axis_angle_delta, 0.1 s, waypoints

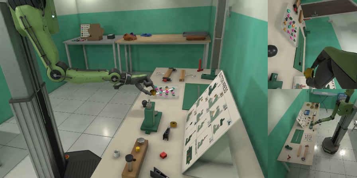R 609 -163 135, 64 -46 -61, 72 65 26, 15, tips 15 26 124, 15 67 125, 6 45 63, -10 43 56. Base. Camera 445 -1094 574, 6 91 -41, 99 -10 -6

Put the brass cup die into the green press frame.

position: -1.4 -3.9 -4.6; rotation: -0.96 0.19 0.18 2.1; gripper: 0.0; thumb: 0.1 1.4 -0.3; index: 0.3 -1.3 -0.3; middle: 0.0 0.0 0.0; ring: 0.0 0.0 0.0
base: -0.1 0.0 0.0
